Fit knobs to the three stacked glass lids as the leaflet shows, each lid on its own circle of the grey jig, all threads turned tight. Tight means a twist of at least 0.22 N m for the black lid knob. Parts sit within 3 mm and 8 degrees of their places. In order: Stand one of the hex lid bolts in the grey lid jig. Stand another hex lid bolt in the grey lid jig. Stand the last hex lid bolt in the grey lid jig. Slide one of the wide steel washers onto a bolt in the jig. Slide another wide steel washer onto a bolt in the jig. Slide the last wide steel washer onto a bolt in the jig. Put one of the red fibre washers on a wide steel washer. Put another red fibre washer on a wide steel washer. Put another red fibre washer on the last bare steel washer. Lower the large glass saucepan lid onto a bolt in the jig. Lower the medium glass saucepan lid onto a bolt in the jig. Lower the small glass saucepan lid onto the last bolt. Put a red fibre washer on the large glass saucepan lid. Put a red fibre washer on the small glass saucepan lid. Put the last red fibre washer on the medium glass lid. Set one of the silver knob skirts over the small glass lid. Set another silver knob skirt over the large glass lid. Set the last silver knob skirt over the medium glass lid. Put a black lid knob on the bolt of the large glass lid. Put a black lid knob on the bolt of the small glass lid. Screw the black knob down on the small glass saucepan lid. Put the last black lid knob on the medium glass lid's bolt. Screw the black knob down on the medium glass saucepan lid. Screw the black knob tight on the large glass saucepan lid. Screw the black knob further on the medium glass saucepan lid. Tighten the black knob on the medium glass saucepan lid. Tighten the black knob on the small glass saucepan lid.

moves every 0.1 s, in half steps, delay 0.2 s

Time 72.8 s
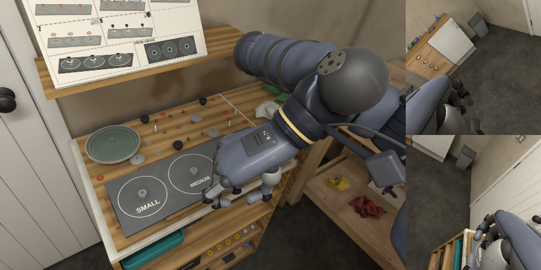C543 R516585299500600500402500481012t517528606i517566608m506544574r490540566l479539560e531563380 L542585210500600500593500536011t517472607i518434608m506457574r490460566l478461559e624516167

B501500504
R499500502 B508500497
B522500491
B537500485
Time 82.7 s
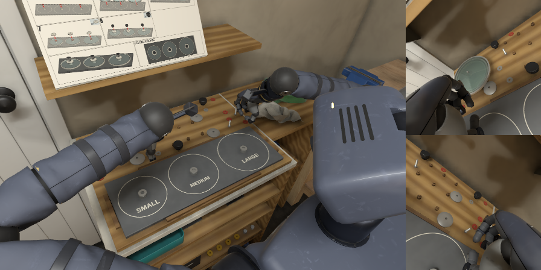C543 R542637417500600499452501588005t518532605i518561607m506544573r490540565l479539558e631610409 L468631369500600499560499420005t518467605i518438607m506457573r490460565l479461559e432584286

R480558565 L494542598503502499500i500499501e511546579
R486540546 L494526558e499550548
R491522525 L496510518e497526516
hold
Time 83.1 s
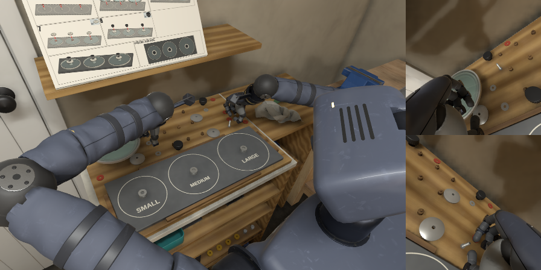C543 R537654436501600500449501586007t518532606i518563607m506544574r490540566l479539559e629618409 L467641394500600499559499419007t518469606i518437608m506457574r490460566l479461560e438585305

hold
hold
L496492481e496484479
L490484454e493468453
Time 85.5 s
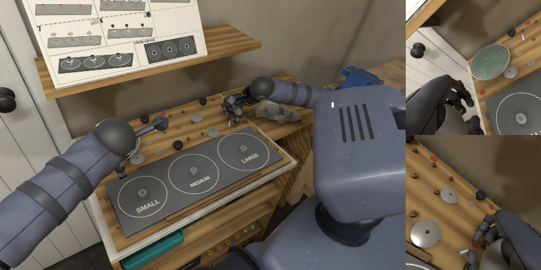C543 R536656438500600500449500586007t518532606i518563607m506544574r490540566l479539559e629619410 L452626348500600501562501422007t518469606i518437608m506457574r490460566l479461560e433583255

L462494472502486501500e507508466
L459494469503484499500e507512464
L458496466504482500500e508516462
L459498464505480498500e507520459
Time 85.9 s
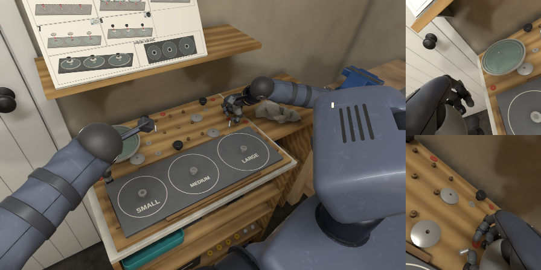C543 R536655438500600500449500586007t518532606i518563607m506544574r490540566l479539559e629619410 L444624343500600502570502429007t518469606i518437608m506457574r490460566l479461560e434584247

L460500462504480495500e507524459
L461502461504482495500e507530459
L462508461505482494500e506538461
L466512463506482492500e507540466
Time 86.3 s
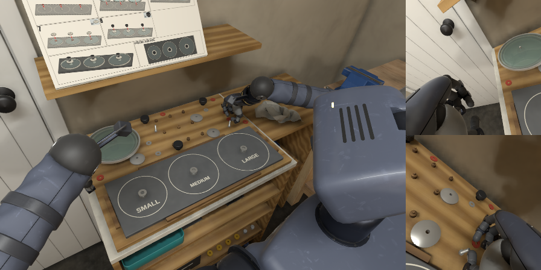C543 R536655438500600500449500586007t518532606i518563607m506544574r490540566l479539559e629618410 L435624335502600506580502440007t518469606i518437608m506457574r490460566l479461560e435590238

L473516468506484492500e505544469
L478518475507486490500e502550477
L484522482506490487500e499552487
L490526489506492487500e497556492
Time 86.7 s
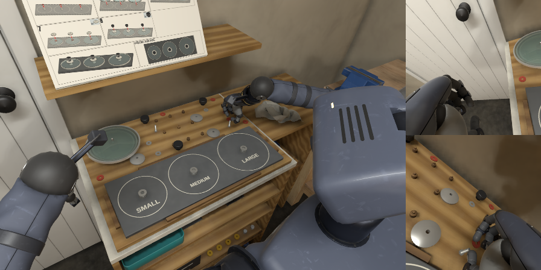C543 R536655438500600500449500586007t518532606i518563607m506544574r490540566l479539559e629619410 L430627329507599511586500448007t518469606i518437608m506457574r490460566l479461560e436598233

L499528497507494485500
L506528507507498485500e492554508
L511526516506502487500e490550517
L517524525505504489500e487552529
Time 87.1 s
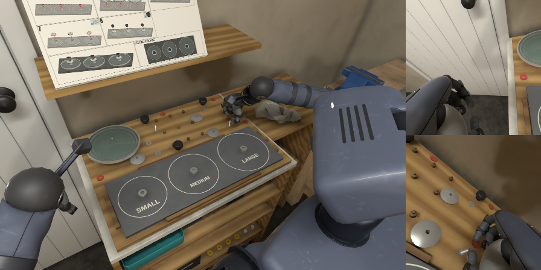C543 R536655438500600500449500586007t518532606i518563607m506544574r490540566l479539559e629618410 L429633328518597517588492453007t518469606i518437608m506457574r490460566l479461560e435613232

L526520536503508488500e483548538
L531516542502510490500e481540546
L537512545502512495500e483532554
L540506548502514496500e482528560
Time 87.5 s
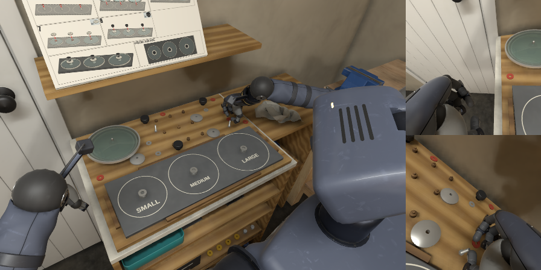C543 R536655438500600500449500586007t518532606i518563607m506544574r490540566l479539559e629618410 L434638335527594519584486448007t518469606i518437608m506457574r490460566l479461560e432623240

L543502550501516498500e483518567
L545498551499518502500e483508567
L546494549498518505500e483496563
L548490545497518507500e486490566
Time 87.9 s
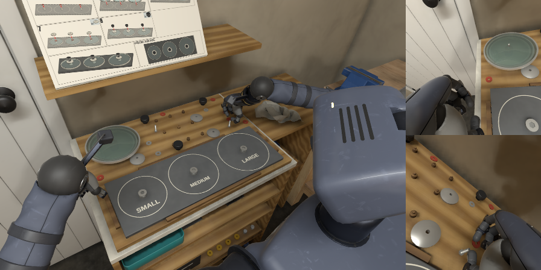C543 R536655438500600500449500586007t518532606i518563607m506544574r490540566l479539559e629618410 L444639345530594515578485439007t518469606i518437608m506457574r490460566l479461560e428627253

L547488543497518507500e490484568
L544488539498516510500e491480559
L542486534496516514500e493472556
L539484530495514515500e495466555
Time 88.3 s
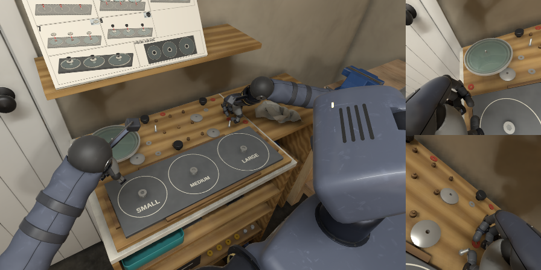C543 R536656438500600500449500586007t518532606i518563607m506544574r490540566l479539559e629619410 L453636354525596509570488429007t518469606i518437608m506457574r490460566l479461560e426624268

L534486526495512515500e497466547
L530488522496512514500e502466545
L527486519496510514500e501466538
L521488516498508514500e502466534
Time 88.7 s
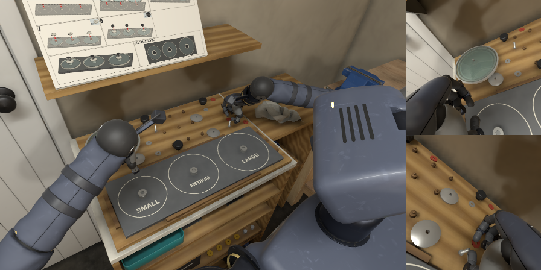C543 R536656438500600500449500586007t518532606i518563607m506544574r490540566l479539559e629619410 L460634360515599504564493423007t518469606i518437608m506457574r490460566l479461560e425617278

L518488513498506514500e505468528
L516490509497506512500e505470524
L512492508498504510500e504476519
L508494506499504508500e503480512
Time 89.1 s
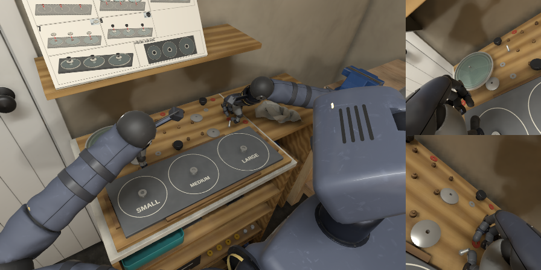C543 R536656438500600500449500586007t518532606i518563607m506544574r490540566l479539559e629619410 L464631363505600501560498420007t518469606i518437608m506457574r490460566l479461560e426610285

L507496503498502505500e500488509
L504496502498502504500e502488505
L502500501e501496503
L500500500
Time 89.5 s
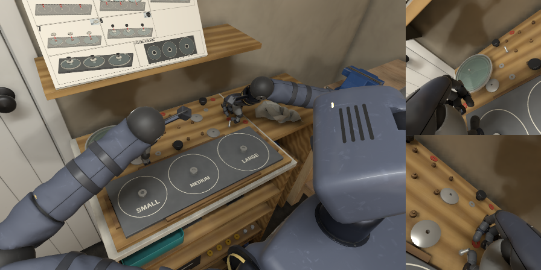C543 R536655438500600500449500586007t518532606i518563607m506544574r490540566l479539559e629618410 L465630364501600500559500419007t518469606i518437608m506457574r490460566l479461560e427607287

hold
hold
R500514500 L499506517
R499526497t500504500i500496500 L499514537
R500528500 L499526561
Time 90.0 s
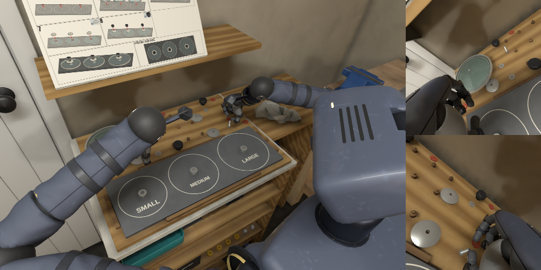C543 R536656438500600500449500586007t518532606i518563607m506544574r490540566l479539559e629619410 L465630364500600500558500419007t518469606i518437608m506457574r490460566l479461560e427607288

R499520502t500504500i500495500 L499532581
Ri500495500 L499538596
Ri501495500 L499542605
Rt500501500i501495500 L499544609e531512573
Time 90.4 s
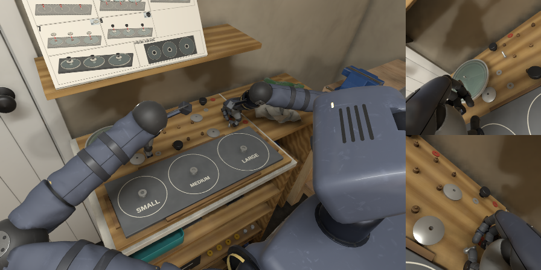C543 R536661438500600500449500586001t518536606i518559608m506544574r490540566l479539559e629621409 L465636378500600499558499419007t518469606i518437608m506457574r490460566l479461560e430610300

Rt500502500i501495500 L499544611
Rt500498500i499500500 L497542610
Rt500501499i500499499m500500499r500500499l500500499 L498544608
Rt501503497i501497497m500500497r500500497l500500497 L497540604
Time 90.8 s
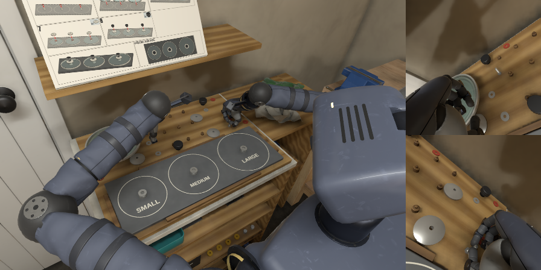C543 R536661438500600500449500586000t518536606i519554608m506544574r490540566l479539559e629621409 L465644399500600499558499419007t518469606i518437608m506457574r490460566l479461560e436612312

Rt501504498l501500497 L499536591
R501490498500498500500t500504499i500496498m500500497r500500497 L499526572
R501478492500496500500m500500497r500500497l501501498 L500518550
R506470472501488503500t500502500i500498500m500500497l500500498 L499510526
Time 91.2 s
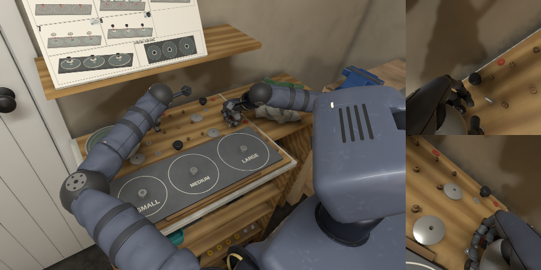C543 R536661438500600500449500586000t518537605i520553607m506544571r490540563l479539557e629621409 L465653422501600499558499419007t518469606i518437608m506457574r490460566l479461560e449616329

R512470448501476503500i500498499m500500497r500500497l500500498
R520468421503460503500m500500497r500501498l500501498
R525466400505448504500i501497498l500501499
R528468392506446507500t501503499r499502499
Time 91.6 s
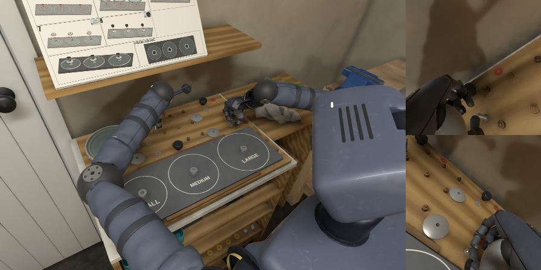C543 R538655430499600501438498579000t517537606i519553608m506544568r490540560l479540554e635619407 L465655427500600499558499419007t518469606i518437608m506457574r490460566l479461560e451617331

R526470398504448506500t501504498i501496498e557484471
R521476418502458505500m500501499r500501499l500501499e544484476 Le499492497
R514482443501470503500t500505498i500495498m500501498r500501498l500501498e530490483
R507492470499482502500i501494497m500501498
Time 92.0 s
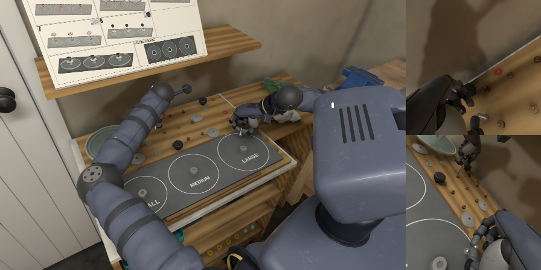C543 R543648408494600505414492550000t518537606i519553608m506544566r490542559l478541553e647616401 L465655427500600500558500419007t518469606i518437608m506457574r490460566l479461560e451617331

Ri501495497m500500498r500501498
Rt501503498i501497498m500500499
R500500500t501503499m500500501r500500501l501500501
R501502498498502499500m500500502r500499502
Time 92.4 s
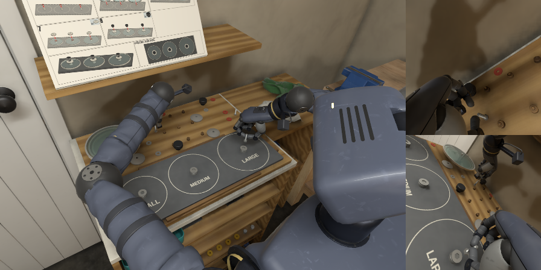C543 R544646403492600504409491540000t517537606i519553608m507545564r490543557l478542552e649615400 L465655427500600500558500419007t518469606i518437608m506457574r490460566l479461560e451616331

R501512498495508496500m500499502l500499502
R498526499491514491500m500499502r500499501
R498532499489518491500
R498532499491518491500
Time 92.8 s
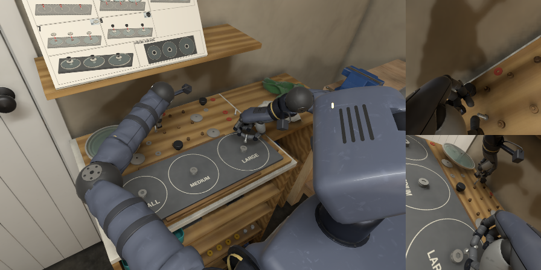C543 R544648403494600502410494544000t518537606i520553608m507544565r490542558l478541553e648616401 L465655427500600500558500419007t518469606i518437608m506457574r490460566l479461560e451616331

R499524502494512493500
R498512504
R498506505
R498504504502500501500
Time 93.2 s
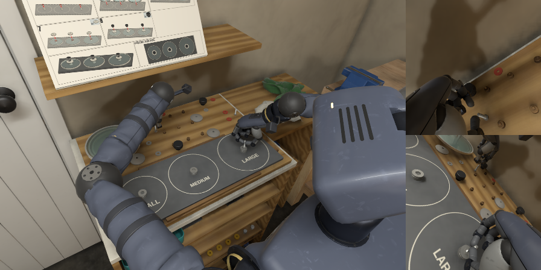C543 R544654403499600496415502553000t518537606i520553608m507544566r490541559l478541554e645617403 L465655427500600500558500419007t518469606i518437608m506457574r490460566l479461560e451616331

R500502500507500503500
R502502496515500507500
R502502495517500510500
R501504494516500509500
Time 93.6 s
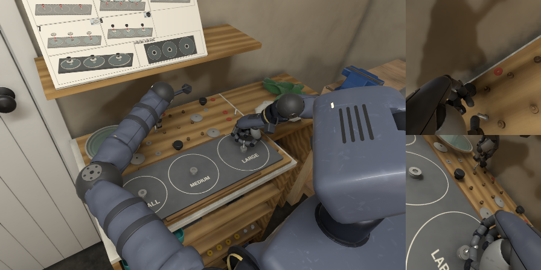C543 R544655403498600500415499553000t518537606i520553608m507544566r490541559l478541554e646618402 L465655427500600500558500419007t518469606i518437608m506457574r490460566l479461560e451616331

R500502496511500505500
hold
Rr500500501
Ri500498499
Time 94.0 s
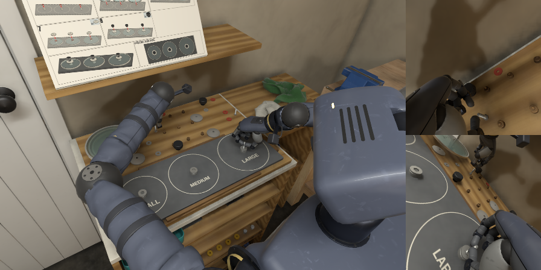C543 R544655403493599510416489553000t518536607i520553608m507544566r490541559l478541554e647619401 L465655427500600500558500419007t518469606i518437608m506457574r490460566l479461560e451616331

Rt500503499 L500502500
Rt500501500i500499500r500500499 L500514500
Rt500499500i500501500 L502526501t499496500i500505500
Rt500498500i500502500 L502526501t499495500
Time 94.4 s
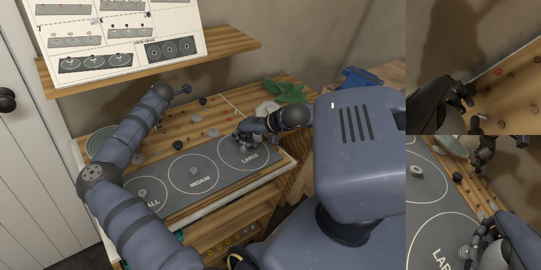C543 R544655403493599509416489553000t518537606i519553608m507544566r490541560l478541554e647619401 L465655427500600500558500419007t518469606i518437608m506457574r490460566l479461560e451616331

R500498500t500496501i500504500 L502520501t500496500i501506500
R502484501t500495501i500504500 Li501506500
R504470502t500495501i499508500m500500503r500500502l500499502 L501502498t501499500i501506500
R513468510498496499500t500498499m500500505r500500504l501499504 Lt500498500i500505499
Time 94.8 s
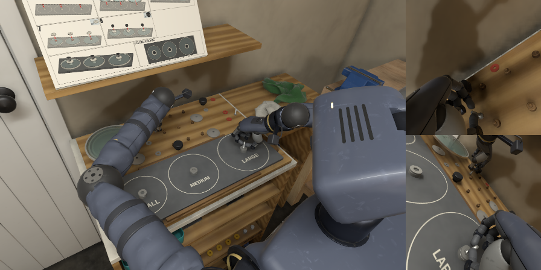C543 R544655403493599509416489553000t518534607i519555608m507544566r490541559l478541554e647619401 L465660427500600500558500419001t517465606i518442608m506457574r490460566l479461560e451619331

R528474521498494499500m500500506 Lt500502500i500501499
R545476536497490497500r500501503l501500503 L500500500t500499498i500502498m500500499r500500499l500500499
R560474551495488496500m500500503r500500502l500500502 Lt501496497i501504497m500500497r500500497l500500497
R575470562494486495500r500500502 Lt501494497i501505497l501500497
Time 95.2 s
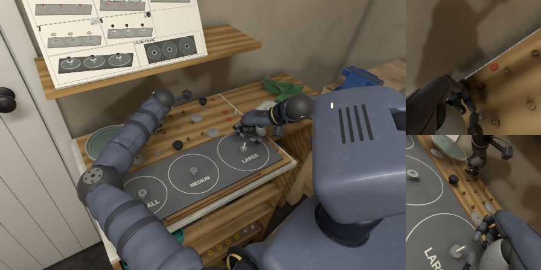C543 R547649405493599508414490551007t517531607i518563608m507544571r490541562l479539557e651616399 L465661427500600500558500419000t518465607i519447608m506457574r490460566l479461560e451619331

R584468568492484494500 L500498500m500500497r500500497
R581470564494482495500r500499501l500500501 L501490498t500495498i501506498m500500497r500500497l501499498
R572474559496484494500 L502480495500502500500m500500497l501500498
R557482545496488494500r500499501 L513476480502508501500t500494498i501506497m500500497r500500497l500500498
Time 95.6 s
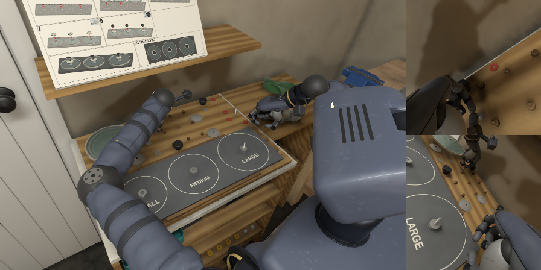C543 R565642419497600503409496541008t517531606i518563608m506543574r490541565l479539559e664613387 L465660427500600500558500419000t518464605i519448607m506457571r490460562l479461557e451619331

R539486530497492497500 L528476462502514501500t501496498i501504497m500500497l500500498
R519492515499496497500 L546478437502524501500t501497499i501502498m500500497r500499498l500499498
L558478419504532502500i501503498m500499498e456496447
L566480405504536502500t500496498m500499498l500499499e454498440
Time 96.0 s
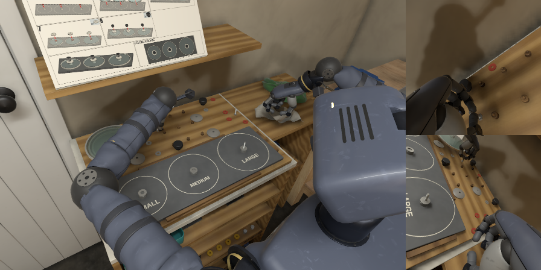C543 R576639427499600500406499533008t517531606i518563608m506543574r490540566l478539560e666613385 L469656421499600501552501415000t517464606i519448608m507457567r490460559l479460554e446618326

L571480400504538502500i500504498r499499499l500499499e460496443
L573480399504540502500t501495498i501505498m500499498r499499498
L573480399503540499500t501494498i501506497l500499499
R500500500 L569482404503538499500t501494497r500499498
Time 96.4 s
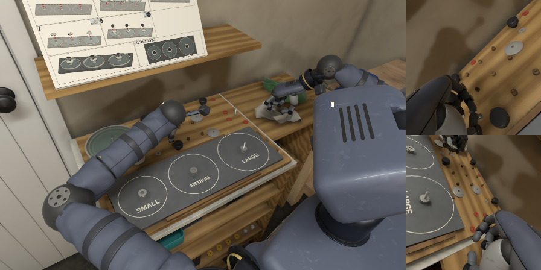C543 R576639427500600500406500533008t517531606i518563608m506543574r490540566l478539560e666613385 L484651401498600505527506404000t517464606i519448608m507456564r490459558l479459552e437617314

L563484412503534499500t501493497i500507496l500500499
L550486432501528498500r500499499e489488475
L536490453500520500500e493490486
Re500498500 L520494476500512500500e494496493
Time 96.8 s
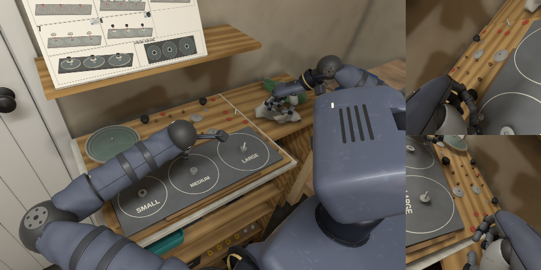C543 R576639427500600500406500533008t517531606i518563608m506543574r490540566l478539560e666612385 L498647382500600509501509400000t517464606i519448609m507455563r490458556l478458551e433617306

L506500492t501495498i501505497
Lt501497499i501503498r500500501l501500501
Lm500501502r500500502
L500502500498498499500r500501502l501501502
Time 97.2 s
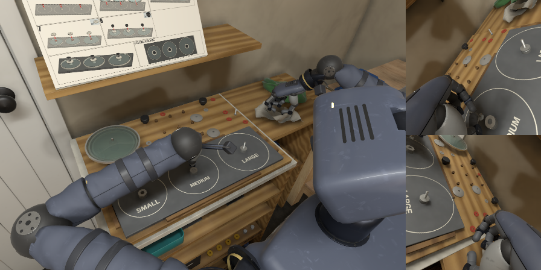C543 R576638428500600500406500533008t517531606i518563608m506543574r490540566l478539560e666612385 L501646377500600509494509401000t517464606i519448609m507455563r490457556l478458551e432616305

L500512500495494498500m500501503r500501502
L499526502491490496500
L499534502491490496500t500496498i500504498m500500501
L501532503491490496500
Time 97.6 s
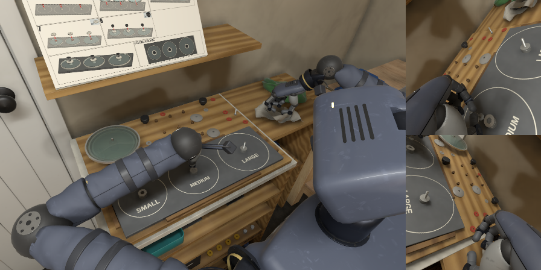C543 R576639427500600500406500533008t517531606i518563608m506543574r490540566l478539560e666612385 L501648377501600506497506400000t518464606i519448608m507456566r490458559l479459553e433617306

L499524502t501496498
L497514503498496499500m500500499r500499499
L497506503t501495498
L499504502502500501500i501504497
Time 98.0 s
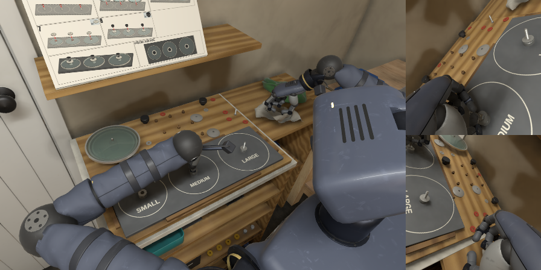C543 R576639428500600500406500533008t517531606i518563608m506543574r490540566l478539560e666612385 L501654377503600501503501400000t518464606i519448609m507456566r490458559l479459553e433620307

L500504500506502505500l500500499
L501502498511500509500m500499499r500500499
L502502496514500513500l500499499
L504502495514500513500i501505497
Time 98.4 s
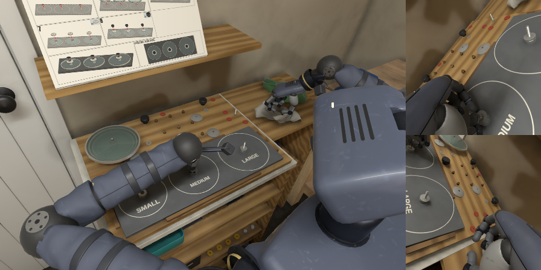C543 R576639427500600500406500533008t517531606i518563608m506543574r490540566l478539560e666612385 L500655378501600504503504400000t518464606i519448608m507456565r490458558l479459553e433620307

L503502497509500509500m500500499
Lr500499499
Lm500500499l500500499
Lt501494497m500500499
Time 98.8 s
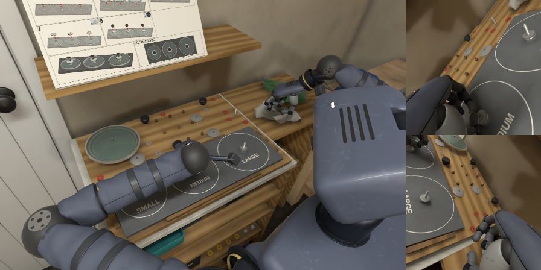C543 R576639427500600500406500533008t517531606i518563608m506543574r490540566l478539560e666612385 L501655377494599512503513401000t518464606i519448608m507455564r490458557l478458552e434621307

R497500501 Lt501495498i501504498
R485508513 Lt500498499i500502499
R471516526 Lt500501500i500499500m500500501l500500501
R450526543 Lt500503500i500498500
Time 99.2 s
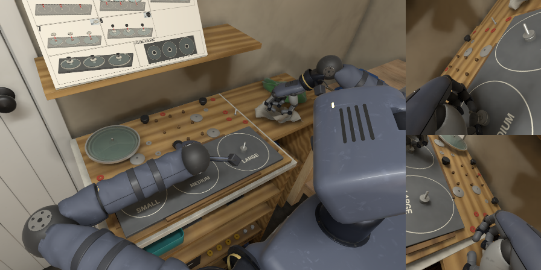C543 R575639428500600500406500533008t517531606i518563608m506543574r490540566l478539560e665612386 L501655377494599512503513401000t518464606i520448608m507455563r490457557l478458551e434621307

R435532558 L500498500t500504501i500496500
R421538570 L500484500t500505501i499496500
R416542574e416512561 L496470498t500505500i499491500m500501504r500502503l501502503
R417542573 L480470491498502499500t500501499m500501507r500501503l500501503
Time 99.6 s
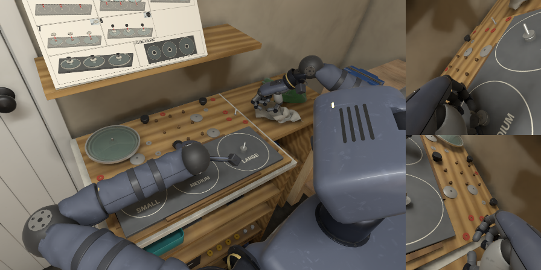C543 R562646440500600500406500533008t517531606i518563608m506543574r490540566l478539560e653616397 L501654377494599512503513401003t517468607i519444608m507455564r490457557l478458552e434620308

R425536565 L461478480m500501507r500502506l501502503e476482450
R440530550 L433480464496506498500i499499500m500500505r500500504l501502503e468482414
R458520536 L412480452495508498500m499500503r499500503l501501503
R478510519 L395478445495508496500r500500502
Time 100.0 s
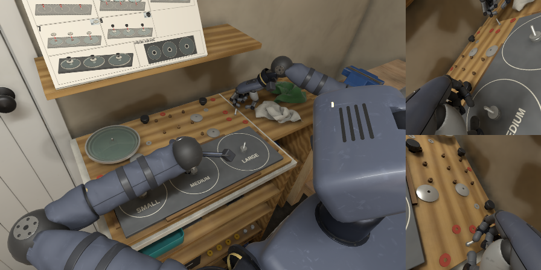C543 R546654454500600499406501533008t517531606i518563608m506544574r490540566l478539560e636618407 L493649373494599511500511401007t517469606i518437608m507457572r490459562l479461556e429616298

L386480441495510498500m500500501r500500502l500500502
L385482440495510498500m500500501
L385482440493510497500r500501501
L384482442493510497500r500501501l500499501
